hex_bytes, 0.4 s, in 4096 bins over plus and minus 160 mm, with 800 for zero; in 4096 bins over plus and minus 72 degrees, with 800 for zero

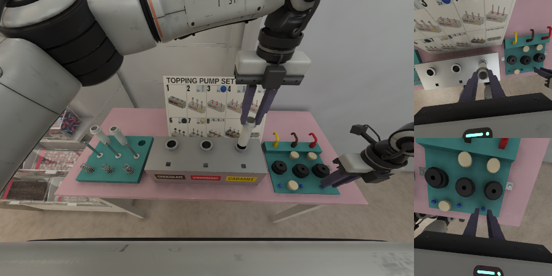R 436 485 174, 0 100 0, 100 0 -2, 23. L 123 273 280, 0 100 0, 100 0 -3, 30. Base. Head 0 52. Camera 515, 0 79 61, 100 0 0

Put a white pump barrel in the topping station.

800800800800800800D1F7F3806880800800800D7F800800800800800
